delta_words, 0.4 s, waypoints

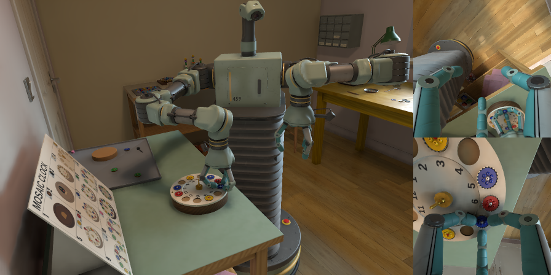R 15 530 824, 0 100 0, 100 0 5, 25, tips 0 -20 131, 17 9 131, -19 11 133. L 268 421 860, 0 100 0, 24 0 -97, 80, tips 0 48 147, 42 -24 147, -41 -24 146. Base. Camera 1368, -2 39 92, 100 6 0

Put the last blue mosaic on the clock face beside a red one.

R left 1 up 13 away 1 tipaway 0 open 1t500499502i501501502m502499499 L up 1 open 1t500500500i500500500m500501500 B500500500
